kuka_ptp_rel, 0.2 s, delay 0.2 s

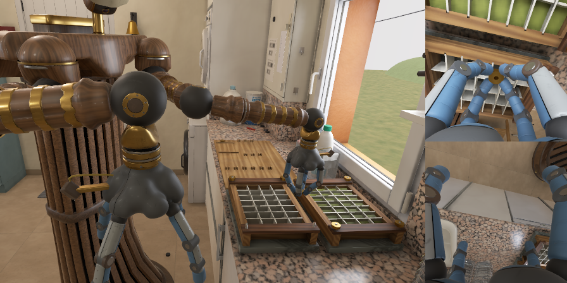R joints 74 96 -81 106 98 -97 -57, 615 -469 322, 0 0 -100, 0 100 0, 195, tips 0 -110 179, 109 0 179, 0 109 179, -109 0 179. L joints -40 90 99 82 -92 -82 137, 788 222 154, 0 0 -100, 100 -2 0, 22, tips 0 21 178, 21 0 178, 0 -21 179, -21 0 178. Torso joints 424. Base. Camera 895 -788 697, -41 84 -35, 89 45 4

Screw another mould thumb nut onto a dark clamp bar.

R: PTP_REL {A1 0.04, A2 -0.15, A3 -0.16, A4 0.14, A5 -0.19, A6 0.14, A7 0.06}
L: PTP_REL {A1 0.71, A2 -0.84, A3 -0.47, A4 -8.02, A5 -0.07, A6 -0.61, A7 7.51}
L: GRIP(7.7)
SET_torso({t1 2.5})
